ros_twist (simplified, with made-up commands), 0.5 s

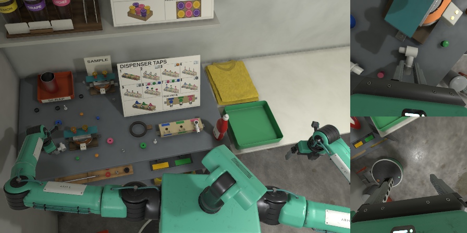R 308 -463 341, 0 0 -100, 0 -100 0, 110. L 432 700 36, 6 -15 -99, -81 -59 4, 25. Base. Camera -196 209 1453, 52 -8 -85, 0 -100 10

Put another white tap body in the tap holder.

right_twist: {linear: {x: 0.000, y: 0.000, z: 0.000}, angular: {x: 0.00, y: 0.00, z: 0.00}}
right_gripper: {position: 0.110}
left_twist: {linear: {x: -0.003, y: 0.017, z: 0.001}, angular: {x: -0.12, y: -0.01, z: -0.70}}
left_gripper: {position: 0.019}
cmd_vel: {linear: {x: 0.000, y: 0.000}, angular: {z: 0.000}}
